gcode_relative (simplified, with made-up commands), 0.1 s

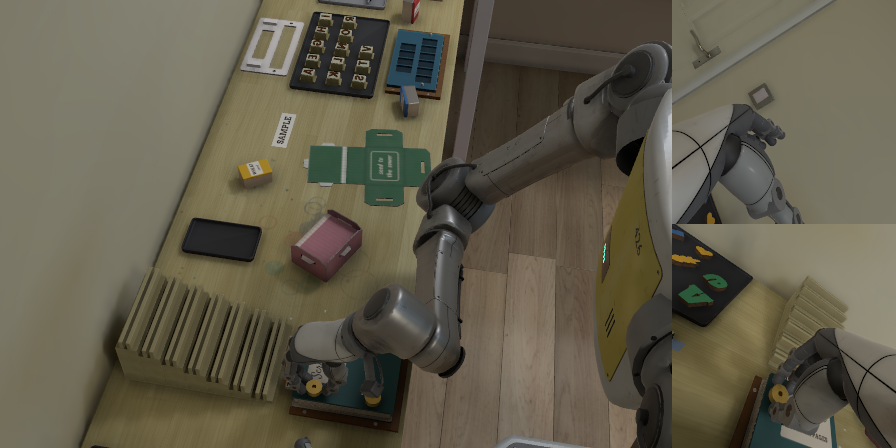R 490 32 52, 0 0 -100, 99 -15 0, 19, tips 16 33 134, 26 70 136, 6 67 136, -11 47 60. L 486 332 371, 79 -60 12, -61 -79 -2, 104, tips 9 10 133, 25 -112 135, 6 -113 135, -11 -113 131. Base. Camera 360 665 1176, 10 -64 -76, -98 -17 1

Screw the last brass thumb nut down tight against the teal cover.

T1 G91 G1 X0.4 Y-0.3 Z1.5 A-0.1 B0.1 C10.9 S21.0
T1 M100 (thumb) -0.5 -1.6 -0.1
T1 M100 (index) 0.1 2.3 0.0
T1 M100 (middle) -0.1 1.9 0.3
